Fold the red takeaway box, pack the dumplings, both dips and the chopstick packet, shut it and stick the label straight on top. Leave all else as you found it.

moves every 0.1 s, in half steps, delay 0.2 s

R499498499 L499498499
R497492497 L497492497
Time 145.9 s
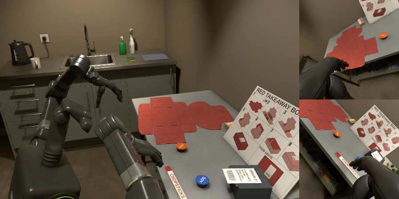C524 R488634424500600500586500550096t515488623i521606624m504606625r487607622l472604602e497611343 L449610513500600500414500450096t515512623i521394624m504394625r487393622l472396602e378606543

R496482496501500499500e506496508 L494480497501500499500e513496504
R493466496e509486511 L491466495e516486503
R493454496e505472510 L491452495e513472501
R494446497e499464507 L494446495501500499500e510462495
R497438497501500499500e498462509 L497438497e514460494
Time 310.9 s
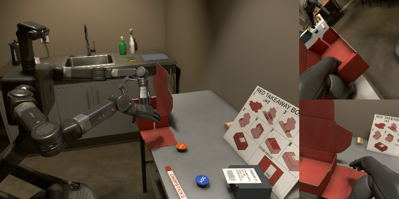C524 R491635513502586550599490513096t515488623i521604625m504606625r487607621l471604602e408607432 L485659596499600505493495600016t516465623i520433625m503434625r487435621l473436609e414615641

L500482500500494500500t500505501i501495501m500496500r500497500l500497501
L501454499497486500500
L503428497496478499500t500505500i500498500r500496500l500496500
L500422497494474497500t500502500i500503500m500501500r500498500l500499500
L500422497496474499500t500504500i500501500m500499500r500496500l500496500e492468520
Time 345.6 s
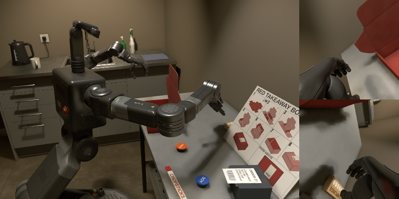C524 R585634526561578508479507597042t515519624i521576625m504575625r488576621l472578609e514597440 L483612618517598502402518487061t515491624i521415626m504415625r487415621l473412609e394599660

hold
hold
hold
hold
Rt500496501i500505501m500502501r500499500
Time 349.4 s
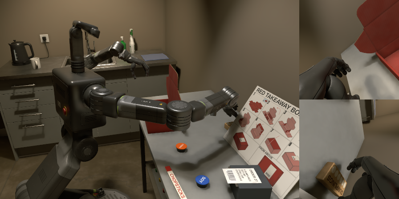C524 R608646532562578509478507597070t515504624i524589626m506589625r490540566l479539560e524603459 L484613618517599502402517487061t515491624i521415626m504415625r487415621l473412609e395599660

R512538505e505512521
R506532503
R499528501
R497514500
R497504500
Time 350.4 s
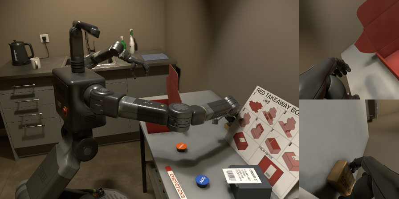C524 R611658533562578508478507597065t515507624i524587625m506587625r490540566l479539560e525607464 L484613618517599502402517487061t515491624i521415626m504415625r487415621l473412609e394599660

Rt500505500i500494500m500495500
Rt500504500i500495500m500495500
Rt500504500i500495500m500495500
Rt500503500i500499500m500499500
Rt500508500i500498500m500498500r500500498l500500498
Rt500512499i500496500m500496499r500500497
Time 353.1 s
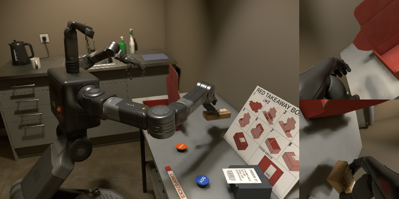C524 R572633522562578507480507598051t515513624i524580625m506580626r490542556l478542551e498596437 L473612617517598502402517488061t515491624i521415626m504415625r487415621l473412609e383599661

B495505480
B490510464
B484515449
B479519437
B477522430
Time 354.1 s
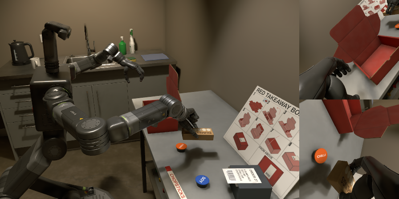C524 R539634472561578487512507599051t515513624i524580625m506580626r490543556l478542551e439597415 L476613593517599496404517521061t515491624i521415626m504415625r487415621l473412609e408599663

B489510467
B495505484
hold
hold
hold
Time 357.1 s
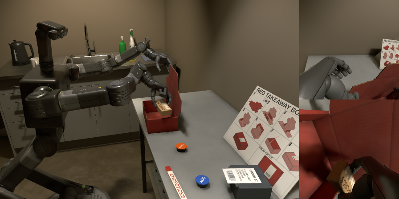C524 R512630550507579438598508520051t516513624i524580625m506580626r490543556l478542551e462590502 L523602613514562423402500482050t515486624i522420626m504420625r487420621l473417610e421608657

R496546537e476528570
R502566515
R506574500500500500500
R506572497
R503568497
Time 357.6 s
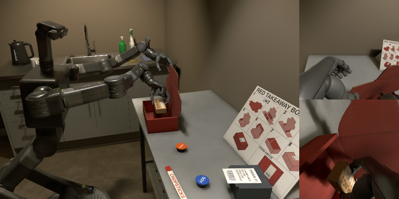C524 R511642563498578438600507506051t516513624i524580625m506580626r490543556l478542551e457597518 L523602613514561422402500481051t515486624i521420626m504420625r487420621l473417610e422608657

R501562499
R500548500
R499530499t500509499i500496500m500495499
R498514496t500503500i500499500m500498500
Rt500499500i500501500m500501500
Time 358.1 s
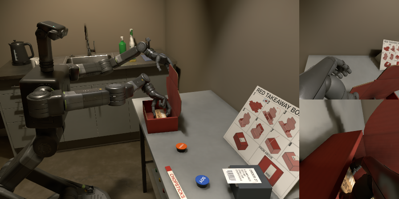C524 R512656563498578438600507506051t516513624i524580625m506580626r490543556l478542551e456605520 L523602613514561422402500481051t515486624i521420626m504420625r487420621l473417610e421608657

Rt500499500i500501500m500502500
Rt500498500i500502500m500502500
Rm500502500
R497494497i500501500
R497470497 L499496499
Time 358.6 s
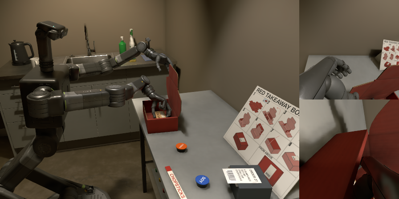C524 R512657563499578438600507506056t515511625i524582625m506582626r490543556l478542551e456605519 L523602613514561422402500481051t515486624i521420626m504420625r487420621l473417610e421608657

R494440497m500501500
R490408496e505446494
R488392495e504436493
R488390486503500500500r500498503l500499501
R486408471503502500500t500498500i500502500m500502500r500497504l501498505
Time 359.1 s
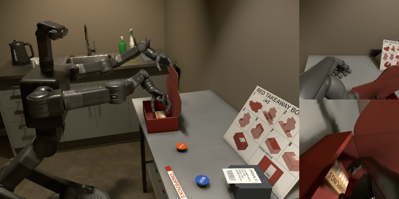C524 R511642563499578438600507506058t515510625i524583625m506583626r490543556l478542551e457596517 L523602613514561422402500481051t515486624i521420626m504420625r487420621l473417610e421608657

R487438437507504498500r500498507l500499504
R484470407513506498500t500498500i500503500m500502500l500499503e532474391
R485488386517508496500t500497500i500503500m500503500r500500504l500500502e526462367
R483496379517508496500e513454366
R486498382515508495500t500496500i500504500m500504500r500500502l500500502e499452370
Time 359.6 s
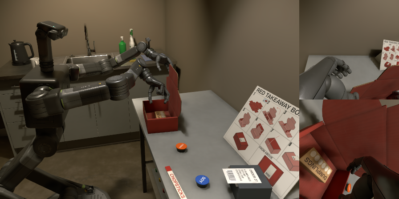C524 R508629547499583444600504504063t515508625i524586625m506586626r490540564l478540556e463587496 L523602613514561422402500481051t515486624i521420626m504420625r487420621l473417610e422608657

R490502383514508497500i500502500r500500502e490462374
R500502384515508498500t500496500i500503500m500503500l500500502e484484378
R509506383515508498500i500502500e479504378
R520510386517508496500e475516388
R527512387515508495500e468518393
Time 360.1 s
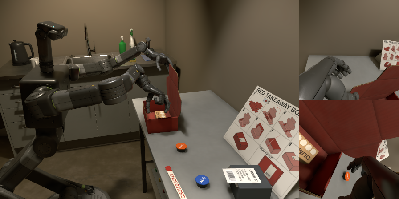C524 R507630516499590457600500497073t515503625i524590625m506590626r490540566l478540559e460580465 L523602613514561422402500481051t515486624i521420626m504420625r487420621l473417610e421608657

R534514388515506495500l501499501e466524404
R540514390515506495500e462524411
R541516389515506495500e458526416
R541516389515508495500e457524426
R541514389515508495500e456522433
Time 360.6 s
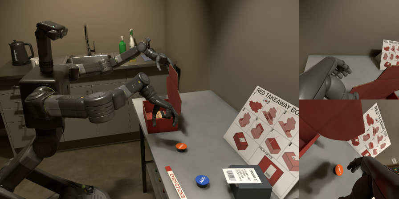C524 R516635490500595469600497491073t515502625i524591625m506591626r490540566l479539560e451585440 L523602613514562422402500481051t515486624i521420626m504420625r487420621l473417610e421608657

R542514392515506495500e458520443
R543516390515506495500e459520450
R542516392515506495500
R540516390515508495500
R540516390515508495500
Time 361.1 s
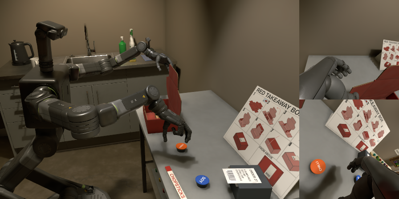C524 R526638466502598481599495486073t515502625i524591625m506591626r490540566l479539560e440590426 L523602613515562423402500481051t515486624i521420626m504420625r487420621l473417610e421607657

R542514392517506494500
R542516392517506494500
R542516392517508494500
R538514399515508495500e499510499
R524508432e501504501
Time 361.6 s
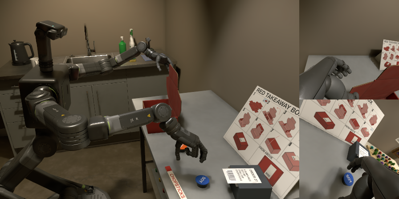C524 R536643440505600495598494479073t515502625i524591625m506591626r490540566l479539560e435595421 L523602613514562423402500481051t515486624i521420626m504420625r487420621l473417610e421607657

R510500471e503500503
hold
hold
hold
hold
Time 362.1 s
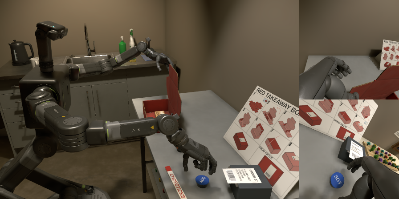C524 R540644431507600499597493477073t515502625i524591625m506591626r490540566l479539560e435596421 L523602613514562423402500481051t515486624i521420626m504420625r487420621l473417610e421608657

hold
Rt500499500i499503500m499495499
Rt500494500i496508500m499477491
Rt500489499i494512499m499461473
Rt500488498i494511498m500462459
Rt500491499i498507499m499478462
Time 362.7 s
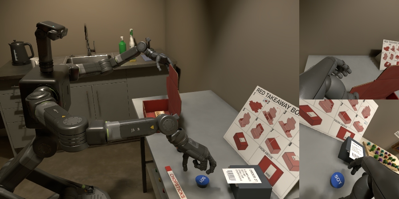C524 R540644431506600498597493477071t515496624i520599625m506566615r490540566l479539560e435596421 L523602613514562423402500481051t515486624i521420626m504420625r487420621l473417610e421608657

Ri498503499m501492477
Ri498501500m501499491
Rm501499496
Ri498500500
hold
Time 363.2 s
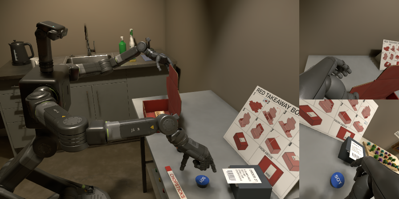C524 R540644431506600498597493477072t515488623i515606624m506543575r490540566l479539560e435596421 L523602613514562423402500481051t515486624i521420626m504420625r487420621l473417610e421608657

R499498501t500504501i500496501
R503500503m500500499r500500499l500500499
R509502505i500496501r499500500l500501500
R512504505t500504501i500496501
R512504505t500508502i500491502m500500499r500500499l500500499
R512508505t500504500i500495500m500500501r501500500l500499500
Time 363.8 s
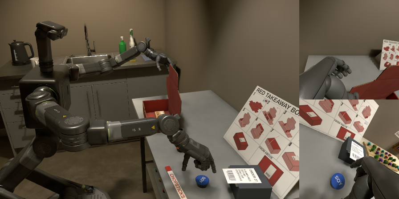C524 R541645431506600498597493477065t515492624i515601625m506543574r490540566l479539560e437596423 L523602613514562423402500481051t515486624i521420626m504420625r487420621l473417610e421608657

R513510504t500504500i500496500m500500501
R509514502i500498499l500500501
R504522501t500503500i500497500
R500540500t500503500
R499550501t500503500
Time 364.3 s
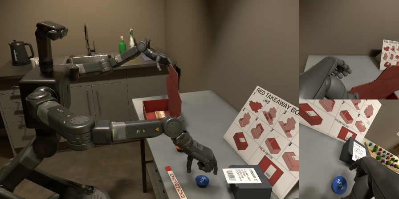C524 R544650432506600498597493477053t515499625i516592625m506543574r491540566l478539560e439598425 L523602613514562423402500481051t515486624i521420626m504420625r487420621l473417610e421608657

R497546500t499500500i500498500
R499532501t500504500i500493500m500500498r499500498l501500498
R499516501t500501500i499500500m500501500r499500500l501500500
Rt500503500i499498500l500500499
Rt500499500i500503500m500500501r500500501l500500501
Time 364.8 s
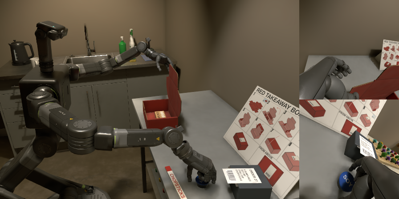C524 R544659432506600498597493477047t515503625i515588626m506543573r490540565l479539559e440602426 L523602613514562423402500481051t515486624i521420626m504420625r487420621l473417610e421608657

Rt500502500i500497500
Rt500503500i500496500
Ri500496500
Rt500503500i500496500
Ri500496500
Rt500503500i500496500 L497498500
Ri500496500
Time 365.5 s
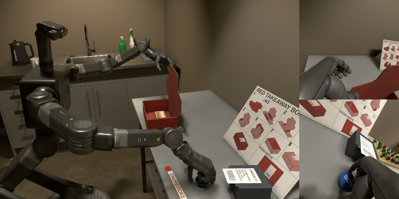C524 R544659432506600498597493477041t515507625i515582626m506544574r490540566l479539560e440602426 L523602613514562423402500481051t515486624i521420626m504420625r487420621l473417610e421608657

Rt500502500i500495500
Rt500503500i500495500
Ri500495500
Rt500503500i500494500
Rt500503500i500494500
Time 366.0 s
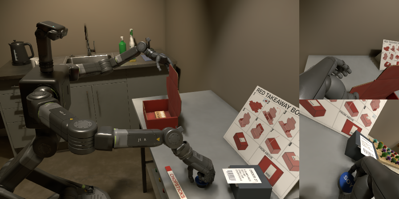C524 R544659432506600498597493477034t515511625i515575626m506544574r490540566l479539560e440602426 L523602613514562423402500481051t515486624i521420626m504420625r487420621l473417610e421608657

Rt500504500i500494500
Rt500501499i500497499
Rt501506499i501494498m500500498r500500499l500500499
Rt500509499i501491498m500500497r500500497l501500497
R497494500i501492499m500500497
R497486500t500509500i500492499m500500497r500500497l501501497
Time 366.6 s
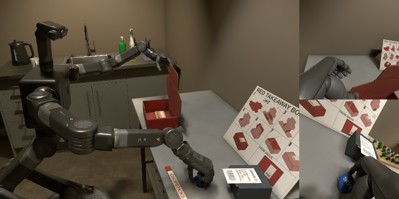C524 R544659432506600498597493477030t515512624i515571625m506544573r490540565l479539559e440602426 L523602613514562423402500481051t515486624i521420626m504420625r487420621l473417610e421608657

R497472500i501492499m500500497r500500497l501500497
R499452501m500500497
R499438501m500500497r500500497l500500498e499472499
R497430503
R496436502m500500497r500501497l500500498
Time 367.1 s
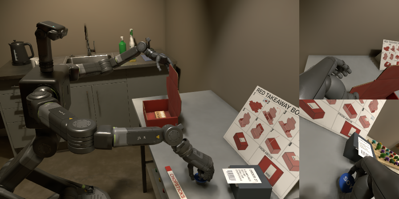C524 R544653432507600498597493477028t515513625i515570625m507544568r490540561l479539555e439599425 L523602613514562423402500481051t515486624i521420626m504420625r487420621l473417610e421608657

R497460500
Rt501509499m500500497r500501498l500501498
hold
hold
R484490542500484500500t501508499m500501499r500501499l500501499
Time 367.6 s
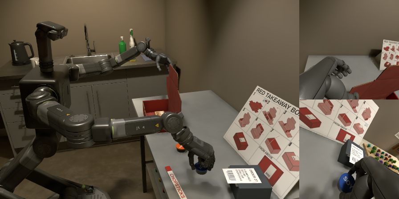C524 R544644432506600498597493477028t515514624i515570626m507544564r490541557l479540552e439596425 L523602613514562423402500481051t515486624i521420626m504420625r487420621l473417610e421608657

R467482584500470500500
R457478610500462500500
R458478608500462500500r499501499l500501500e487492491
R458480608500462500500e497492497
R460480607500462500500e501494501
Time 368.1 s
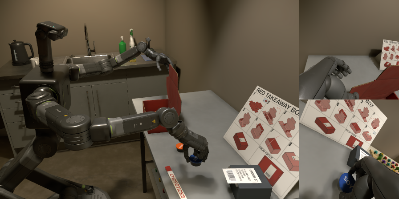C524 R539641447507600499600493495029t515514624i515570626m507545563r490542556l478541551e436595422 L523602613514562423402500481051t515486624i521420626m504420625r487420621l473417610e421608657

R458482608501462501500e506494505
R460478610503462500500
R458480608500462500500
R457482607500462500500
R458482605501462501500
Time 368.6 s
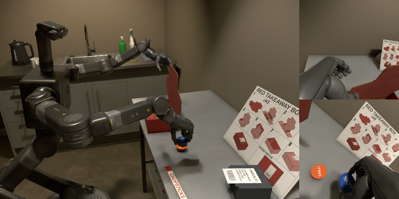C524 R528636477507600502595493531029t515514624i515570626m507545563r490542556l478542551e437593423 L523602613514562423402500481051t515486624i521420626m504420625r487420621l473417610e421608657

R460480607501462501500e525494526
R458484608500462500500e528490531
R458486608500460500500e531488537
R458488608500460500500
R458492605501462501500
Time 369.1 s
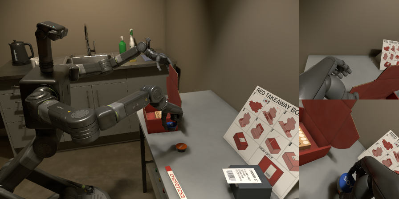C524 R520633501506600503582493557029t516514624i515570626m507545563r490542556l478542551e443592430 L523602613514562423402500481051t515486624i521420626m504420625r487420621l473417610e421607657

R458494608503462500500
R457496607501462499500
R457498607500462500500e537500558
R457498607500462500500e537498563
R458498608501462501500e537500572
